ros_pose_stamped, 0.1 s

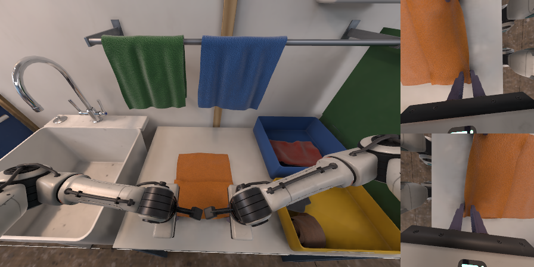R 287 -109 799, 17 -1 -99, 98 -3 17, 20. L 292 91 799, 17 -1 -98, -98 3 -17, 21. Base. Head 0 45. Camera 151 0 1358, 71 0 -71, 0 -100 0
right_pose: {position: {x: 0.2872, y: -0.1090, z: 0.7990}, orientation: {x: 0.716, y: 0.693, z: 0.059, w: 0.062}}
right_gripper: {position: 0.0202}
left_pose: {position: {x: 0.2920, y: 0.0906, z: 0.7986}, orientation: {x: -0.693, y: 0.716, z: -0.063, w: 0.061}}
left_gripper: {position: 0.0205}
base: {forward: 0.0000, left: 0.0000, turn_left: 0.000}
head: {pan: 0.000, tilt: 0.787}

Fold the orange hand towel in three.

right_pose: {position: {x: 0.2882, y: -0.1090, z: 0.7990}, orientation: {x: 0.716, y: 0.693, z: 0.059, w: 0.062}}
right_gripper: {position: 0.0162}
left_pose: {position: {x: 0.2940, y: 0.0906, z: 0.7986}, orientation: {x: -0.693, y: 0.716, z: -0.063, w: 0.060}}
left_gripper: {position: 0.0165}
head: {pan: 0.002, tilt: 0.787}
